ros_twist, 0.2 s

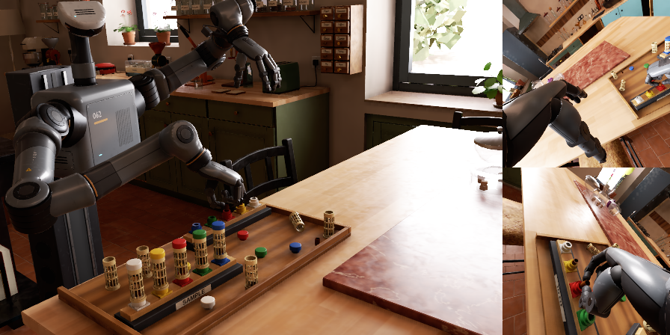R 532 -115 68, 0 0 -100, 91 42 0, 1, tips 17 32 108, 25 56 109, 6 44 71, -13 41 63. L 504 161 334, 0 0 -100, -97 26 0, 96, tips 17 13 122, 29 -106 123, 6 -107 125, -18 -107 121. Camera 1048 -1196 549, -37 88 -30, 93 37 -4

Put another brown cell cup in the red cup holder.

right_twist: {linear: {x: -0.004, y: -0.002, z: -0.014}, angular: {x: 0.00, y: 0.00, z: 0.00}}
right_gripper: {position: 0.000}
right_thumb: {thumb_x: 0.000, thumb_y: 0.000, thumb_z: 0.000}
right_index: {index_x: 0.000, index_y: 0.000, index_z: 0.000}
right_middle: {middle_x: 0.000, middle_y: 0.000, middle_z: 0.000}
right_ring: {ring_x: 0.000, ring_y: 0.000, ring_z: 0.000}
left_twist: {linear: {x: 0.000, y: 0.000, z: 0.000}, angular: {x: 0.00, y: 0.00, z: 0.00}}
left_gripper: {position: 0.096}
left_thumb: {thumb_x: 0.000, thumb_y: 0.000, thumb_z: 0.000}
left_index: {index_x: 0.000, index_y: 0.000, index_z: 0.000}
left_middle: {middle_x: 0.000, middle_y: 0.000, middle_z: 0.000}
left_ring: {ring_x: 0.000, ring_y: 0.000, ring_z: 0.000}
